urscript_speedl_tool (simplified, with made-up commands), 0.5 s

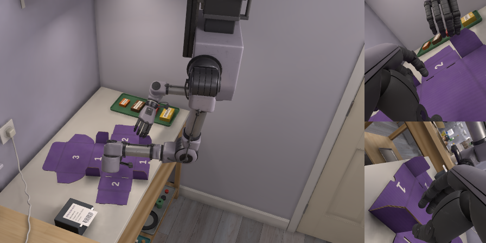R -103 1297 1454, -35 90 -25, 0 -27 -96, 26, tips 15 26 124, 22 67 125, 5 66 125, -13 67 122, -33 68 110. L -206 1307 1289, -2 92 40, 5 40 -92, 43, tips 15 -7 120, 24 -86 121, 5 -44 75, -11 -40 66, -27 -38 60. Base. Camera 1380, 5 64 77, 100 -7 0

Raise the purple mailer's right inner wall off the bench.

right: speedl(in_tool([-0.011, 0.008, -0.027, 0.00, 0.00, 0.00]), a=5)
right: rq_move(186)
right: set_thumb([0.000, 0.000, 0.000])
right: set_index([0.000, 0.000, 0.000])
right: set_middle([0.000, 0.000, 0.000])
right: set_ring([0.000, 0.000, 0.000])
right: set_little([0.000, 0.000, 0.000])
left: speedl(in_tool([-0.036, -0.016, 0.054, 0.03, 0.01, 0.02]), a=5)
left: rq_move(141)
left: set_thumb([0.000, 0.000, 0.000])
left: set_index([0.000, 0.000, 0.000])
left: set_middle([0.000, 0.000, 0.000])
left: set_ring([0.000, 0.000, 0.000])
left: set_little([0.000, 0.000, 0.000])
set_base([0.000, 0.000, 0.000])
